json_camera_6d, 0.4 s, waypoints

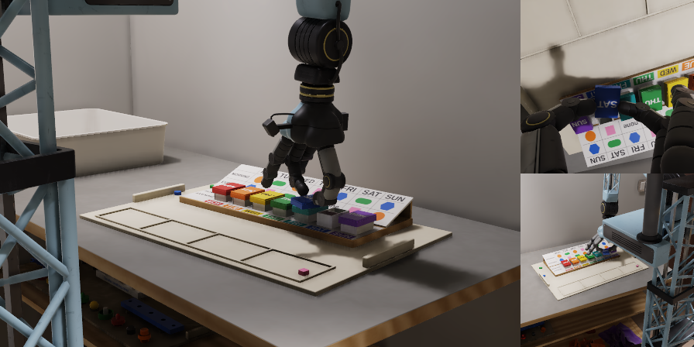R 90 44 1301, -4 96 28, -46 -27 85, 33, tips 0 -30 158, 30 111 168, 0 27 160, -30 111 167. Camera 1199, 0 -98 -22
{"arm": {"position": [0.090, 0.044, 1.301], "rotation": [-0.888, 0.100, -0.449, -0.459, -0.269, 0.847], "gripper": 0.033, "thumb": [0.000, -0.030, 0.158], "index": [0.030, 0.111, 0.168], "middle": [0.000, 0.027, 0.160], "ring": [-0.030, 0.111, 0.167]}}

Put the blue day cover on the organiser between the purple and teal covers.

{"arm": {"position": [0.132, 0.049, 1.321], "rotation": [-0.693, 0.166, -0.701, -0.719, -0.227, 0.657], "gripper": 0.018, "thumb": [0.000, -0.028, 0.157], "index": [0.030, 0.111, 0.167], "middle": [0.000, 0.025, 0.159], "ring": [-0.030, 0.111, 0.167]}}
